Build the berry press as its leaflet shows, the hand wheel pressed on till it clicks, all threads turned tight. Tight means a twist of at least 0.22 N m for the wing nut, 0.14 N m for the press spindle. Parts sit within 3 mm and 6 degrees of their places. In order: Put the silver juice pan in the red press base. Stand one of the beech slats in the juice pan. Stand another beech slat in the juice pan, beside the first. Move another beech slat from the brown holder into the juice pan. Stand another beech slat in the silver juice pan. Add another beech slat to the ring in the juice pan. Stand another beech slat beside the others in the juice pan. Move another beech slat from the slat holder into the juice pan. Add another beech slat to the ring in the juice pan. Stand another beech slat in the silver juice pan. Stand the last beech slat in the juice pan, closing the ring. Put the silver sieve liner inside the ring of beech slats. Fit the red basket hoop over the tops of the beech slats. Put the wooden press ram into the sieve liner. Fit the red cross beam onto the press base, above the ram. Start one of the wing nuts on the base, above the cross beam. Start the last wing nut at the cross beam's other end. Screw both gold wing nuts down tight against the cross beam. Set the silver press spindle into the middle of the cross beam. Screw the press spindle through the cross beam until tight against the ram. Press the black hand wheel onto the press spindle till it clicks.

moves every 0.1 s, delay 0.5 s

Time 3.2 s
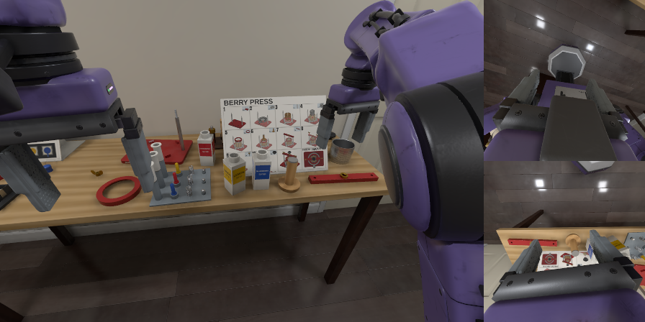C534 R557556353500600500404500471094e533514274 L456540293500600500596500529094e405518235 E483534

hold
R500499500 L500499500
R500495500e500496500 L500495500e500496500
R500490500e500490500 L500490500e500490500
R500484500e500484500 L500484500e499484500
R500479500e500478500 L500479499e499479500
R500474500e500475500 L500474499e500475500
R500469500e501473500 L500470500e502472499
R500468500e502472500 L500468500e503471499
R500469499e502472500 L500468500e502472500
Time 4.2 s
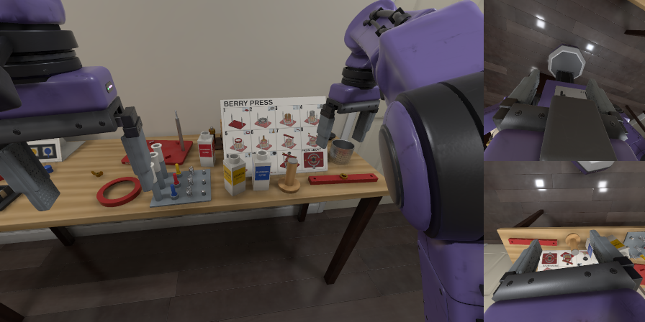C534 R557556353500600500404500471094e533515273 L456540293500600500596500529094e405518235 E483534

R500471500e501472500 L500470500e501472500
R500472500e500472500 L500472500e501472500
R500472500e500472500 L500473500e500472500
R500472500e500472500 L500472500e500473501
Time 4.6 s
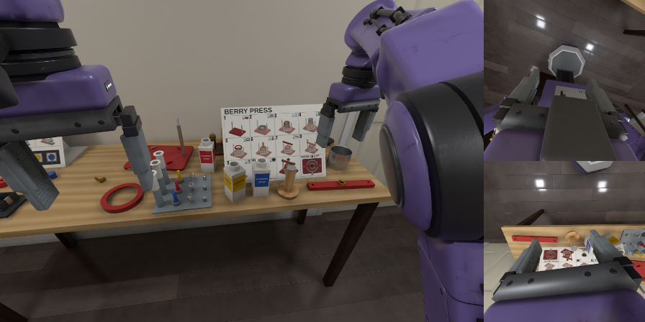C534 R557555353500600500404500471094e534515274 L456539293500600500596500529094e405519235 E483534

R500471500e500472500 L500471500e499473501
R500472500e500472500 L500472500e500472500
R500472500e500472500 L500472500e500472500
R500472500e500472500 L500472500e500473500
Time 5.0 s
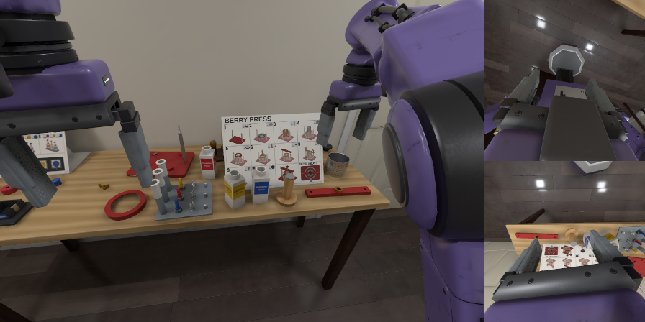C534 R557554353500600500404500471094e534515274 L456538293500600500596500529094e406518235 E483534

R500473500e500472500 L500473500e500472499
R500472500e500472500 L500472500e500473500
R500472500e500472500 L500472500e500473500
R500472500e500472500 L500473500e500472499
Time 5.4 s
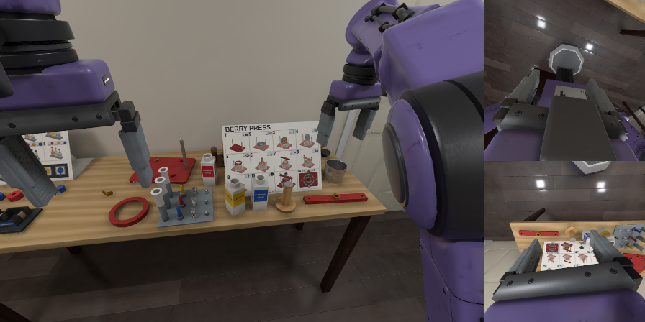C534 R557554353500600500404500471094e534515274 L456538293500600500596500529094e406518236 E483534

R500473500e500472500 L500473500e500472499
R500474500e499473500 L500473499e500472499
R500472499e500473500 L500472500e500473500
R500473499e500473500 L500473500e500473500
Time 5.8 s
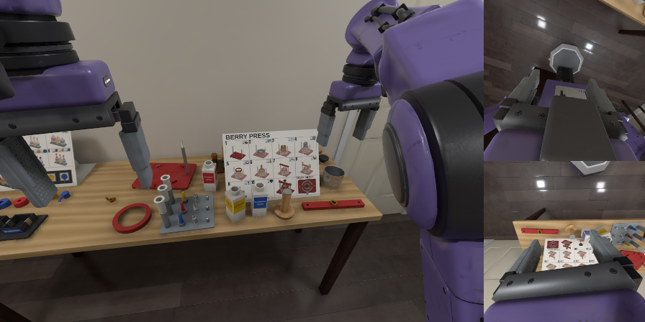C534 R557554353500600500404500471094e534515274 L456538293500600500596500529094e406518235 E483534

R500473500e500473500 L500473500e500473500
R500473500e500473500 L500473500e500473500
R500473500e500473500 L500473500e500473500
R500473500e500473500 L500473500e500473500
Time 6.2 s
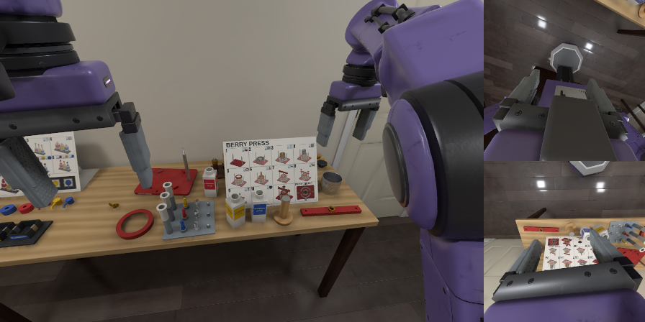C534 R557554353500600500404500471094e534515274 L456539293500600500596500529094e406518235 E483534

R500475500e499473500 L500475500e499474500
R500478500e498474500 L500478499e497475500
R500483500e497478500 L500483500e496479501
R500489500e498485500 L500489500e497486501
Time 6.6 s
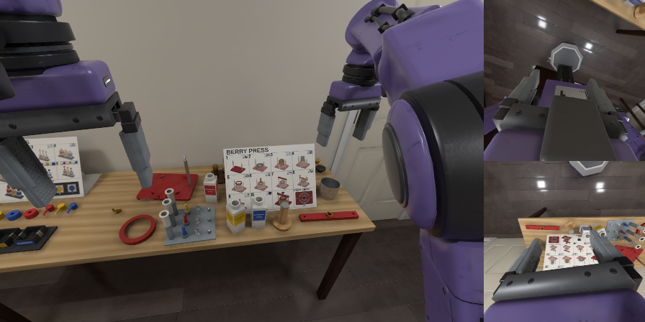C534 R557554353500600500404500471094e534515274 L456539293500600500596500529094e406518235 E483534

hold
hold
hold
hold
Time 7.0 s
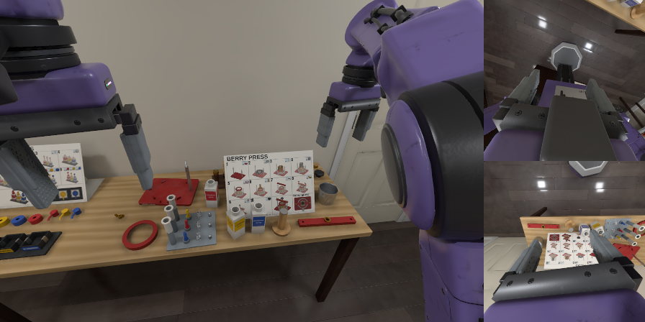C534 R557555353500600500404500471094e534515274 L456539293500600500596500529094e406518235 E483534

R501500500500499500500
R502503500498497500500
R506509501496493499500e511499506
R510515503493488499500e519499511
R514521505491482499500e527499516
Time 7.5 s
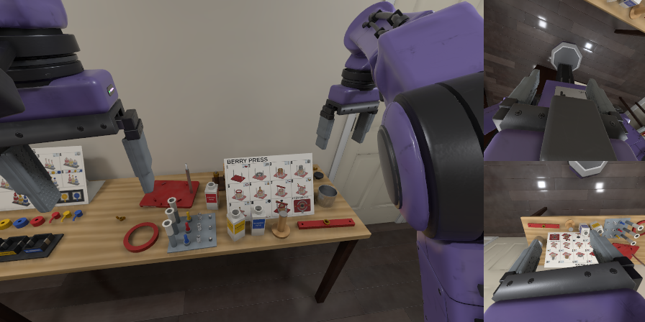C534 R557556353500600500404500471094e533514274 L456540293500600500596500529094e405518236 E483534

R518526507489477500500e534500520
R521529509488472501500e541502524
R524532511488467502500e548506526
R527533514489464503500e553510527
R529533517491461505500e558515527
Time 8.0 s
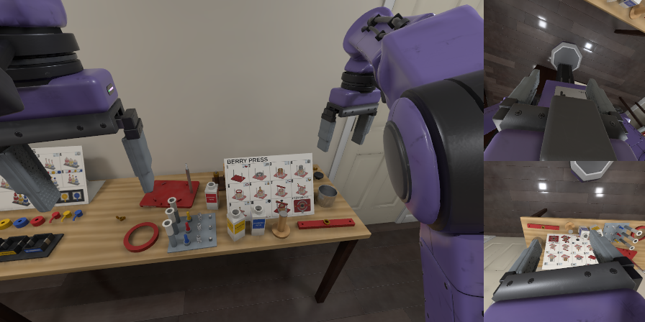C534 R559558353501600496406500465094e536514275 L457540293500600500596500529094e405518236 E483534

R532531520494460506500e562520525
R536530523497460508500e564526522
R541529525501461508500e565531518
R546527525503463509500e564536515
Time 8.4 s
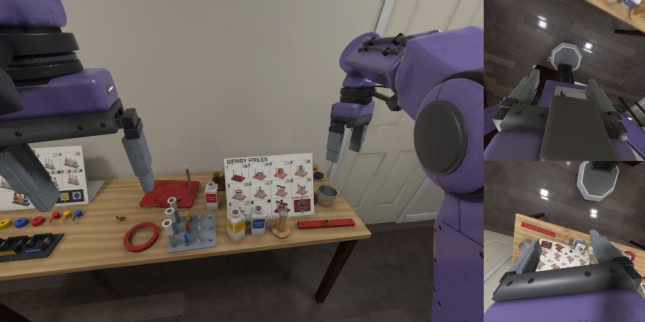C534 R565568356503599483421492440094e549514283 L456540293500600500596500529094e405518236 E483534

R551525524506467508500e562539510
R556524522508471508500e559542505
R561523519509476507500e555544500
R564523514509480505500e549544496
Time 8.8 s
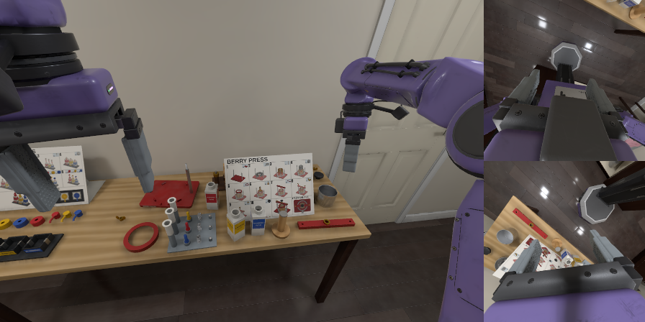C534 R575578362506597477456482412094e569520291 L457540293500600500596500529094e405518235 E483534

R565523508509484504500e544542493
R563523503508488503500e537540490
R558521498507491502500e531535489
R551519495506494501500e525530489
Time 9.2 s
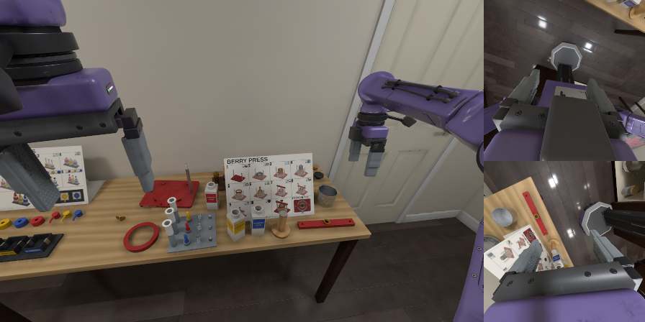C534 R592587370504598483496483401094e589533295 L456540293500600500596500529094e405518235 E483534

R541516494504496500500e519524490
R530512494503498500500e514518492
R518507496
R509503498
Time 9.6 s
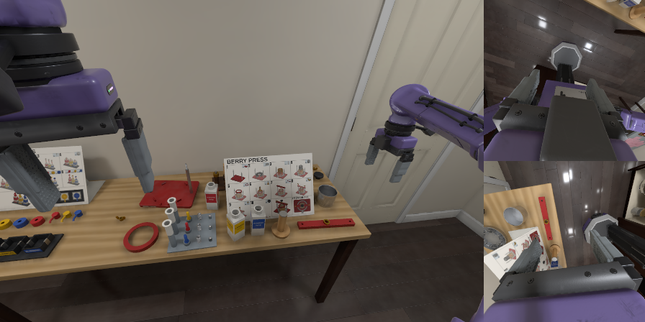C534 R613595374501600494517494402094e604547294 L456540293500600500596500529094e405518235 E483534

hold
hold
hold
hold
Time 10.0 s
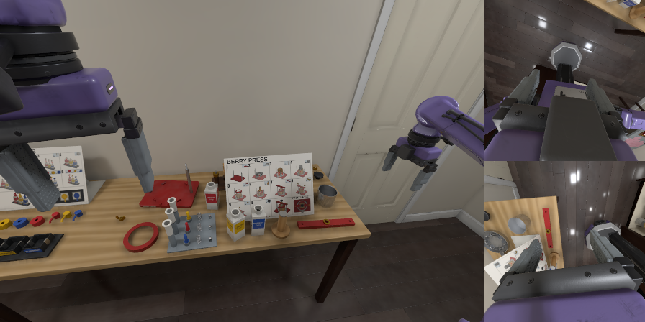C534 R628601372499600499523499403094e611556291 L456540293500600500596500529094e405518236 E483534

hold
L499500501501500500500
L497501504503500501500
L495502509505499503500
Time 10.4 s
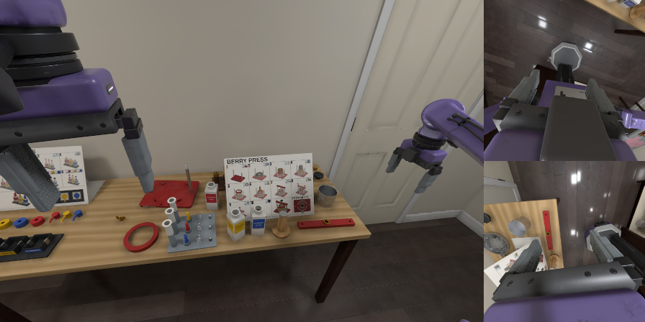C534 R630602372500600500523500403094e612557290 L456540293500600500596500529094e405518236 E483534

L492503515508499504500
L490503521511499506500
L487502526514499507500e500499497
L485500532518499508500e500499496
L483498536521499509500e500499495
L482495541524499510500e498500496
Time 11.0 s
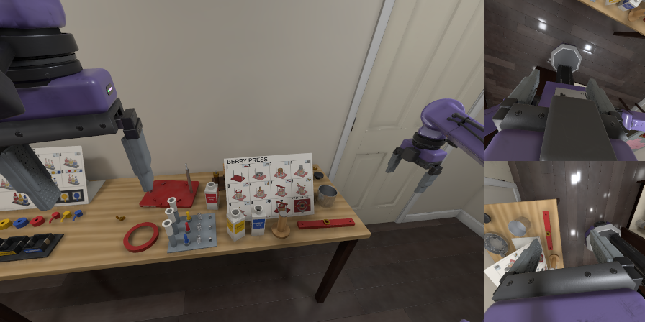C534 R630602372500600500523500403094e612557291 L456541294499600503596500529094e404518235 E483534

L482491544526500511500e498499496
L484486547529502512500e498499495
L486480549531504512500e498499495
L490474550534506512500e497500494
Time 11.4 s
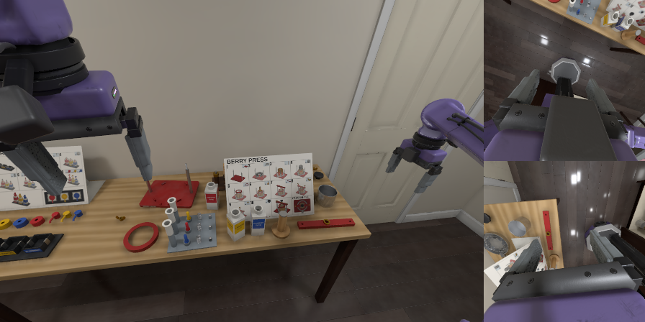C534 R630602372500600500523500403094e612557290 L452541302492598517595503530094e404518235 E483534

L495468549535508512500e497500494
L502464546536511512500e496501493
L510460541536515511500e496501493
L520457535536519511500e495501492
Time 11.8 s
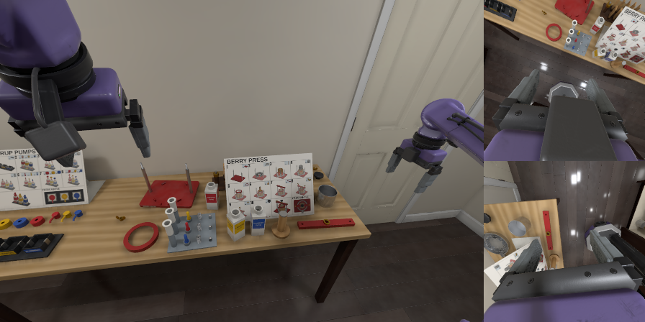C534 R630602372500600500523500403094e612557291 L446539317480588543595505532094e404518234 E483534

L531457528535523511500e495500492
L542460519533527511500e496500492
L552466510530532512500e495501492
L559473499527535512500e494502491
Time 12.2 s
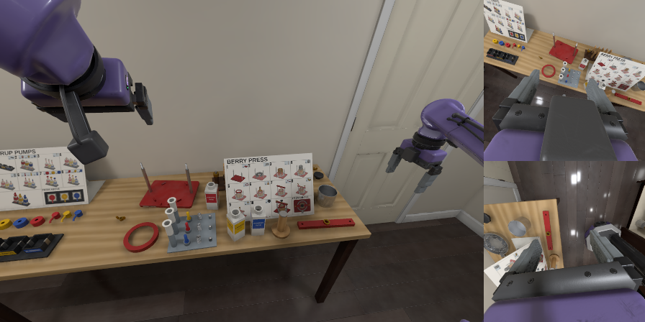C534 R630602372500600500523500403094e612557291 L444530333475562574596507527094e403517232 E483534

L557479490523537509500e491504491
L543480484519537503500e484508490
L523480480514536497500e477513490
L506484477509535494500e471518489
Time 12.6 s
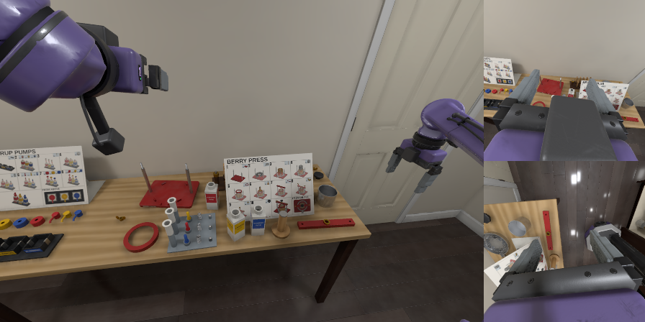C534 R630602372500600500523500403094e612557291 L452516344490525596599513507094e402517230 E483534

L496496474502534494500
L489512472495532498500e470523489
L484527470489530502500e471524488
L479542469484527507500e473525488
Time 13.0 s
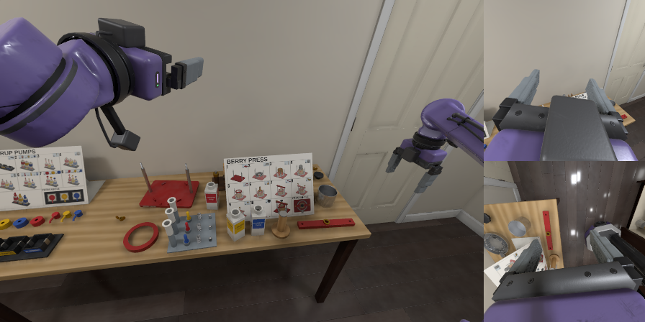C534 R630602372500600500523500403094e612557291 L471508342527498596593525474094e400518227 E483534

L472556469478523511500e474526488
L464567470474518514500e476526488
L455575471471513517500e478526488
L447581472469508519500e480526488
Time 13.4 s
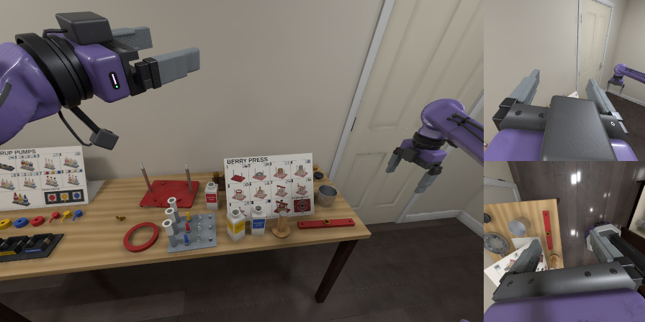C534 R630602372500600500523500403094e613557291 L472505334561490579578522442094e391524223 E483534

L441585473467503521500e482526489
L435585473466499523500e484526490
L430583473467495524500e486525490
L426579472468491525500e488524490
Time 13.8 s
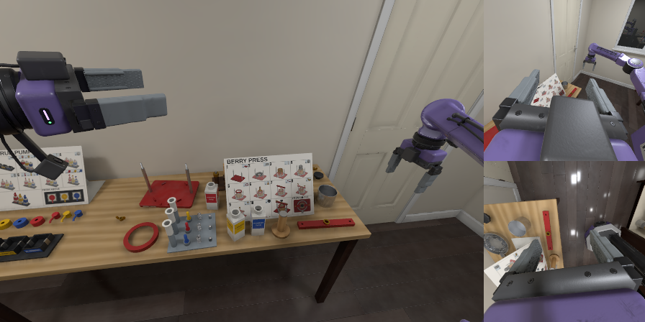C534 R630602372500600500523500403094e612557291 L464521324580511559557514419094e382533219 E483534

L424574472470488525500e489523490
L423568472471486525500e490522492
L425561472474485525500e492520493
L427553472476484525500e493519493
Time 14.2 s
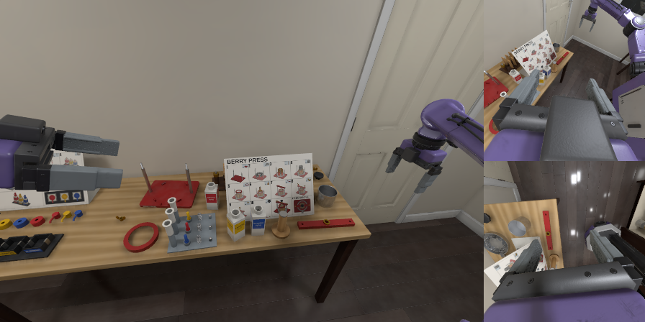C534 R630602372500600500523500403094e612557291 L446548315577547543550496414094e375542215 E483534

L431546473479484524500e494517493
L436539475482484522500e495516494
L442533476485486520500e496514495
L448527478487487518500e497513495
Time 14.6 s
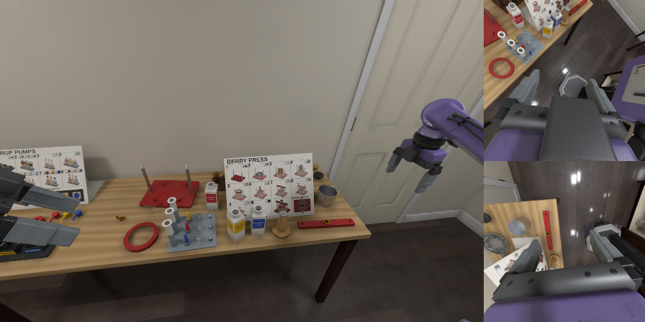C534 R630601372500600500523500403094e612557291 L421572306556578529563483424094e371550211 E483534

L455521481489488517500e497512496
L462517484491490514500
L470513487493492512500
L477510490495494509500
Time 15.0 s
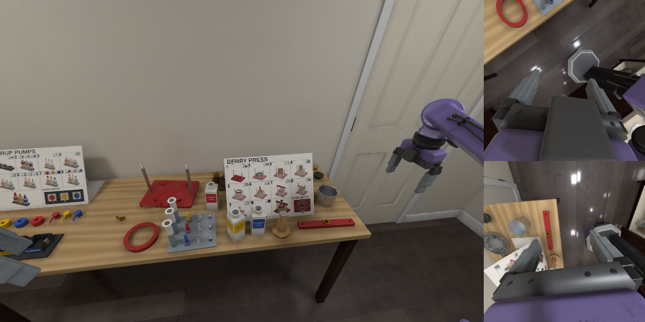C534 R630602372500600500523500403094e612557291 L398589297529595515579485441094e369557209 E483534

L485506493496495506500
L491503496498497504500
hold
hold
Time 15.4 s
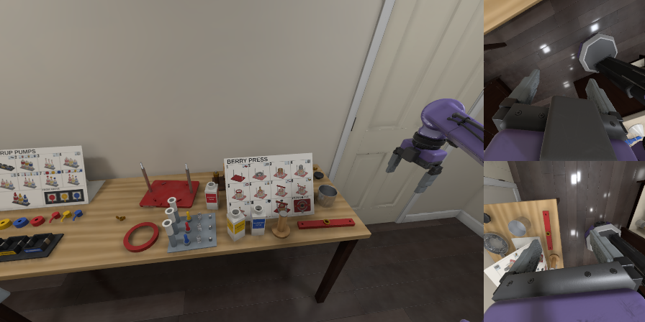C534 R630601372500600500523500403094e612557291 L383597291509599505589494454094e368561207 E483534

hold
hold
B503500496
B509500488
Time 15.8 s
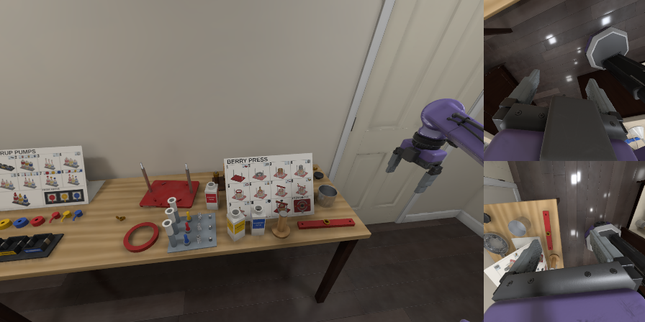C534 R630601372500600500523500403094e612557291 L376599288501600500592499460094e368562207 E483534

B515500479
R501502502 B521499471
L501501503 B527499463
L501500502 B533499456
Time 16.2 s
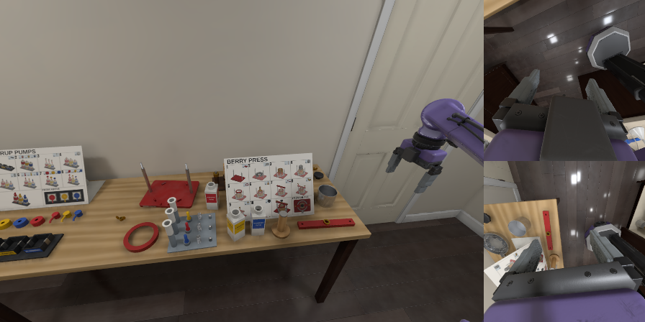C534 R630602372500600500523500403094e612557291 L376599288500600500592500460094e368562207 E483534

R501501500 B538498450
B542498442
R501500500 L501500502 B547497435
B551497431
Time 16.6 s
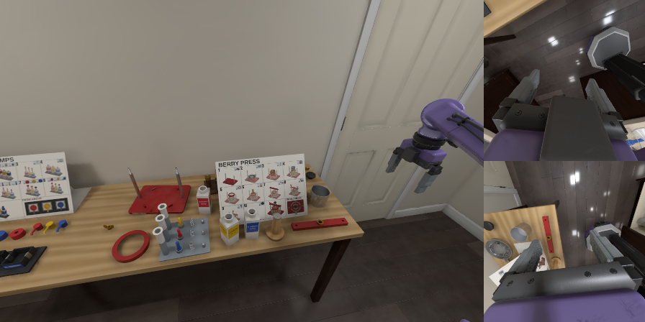C534 R630601372500600500523500403094e612557291 L376599288500600500592500460094e368563204 E483534

B555496426
R501501501 L501500502500501500500 B558496422
R501501500 B561495418
B563495416
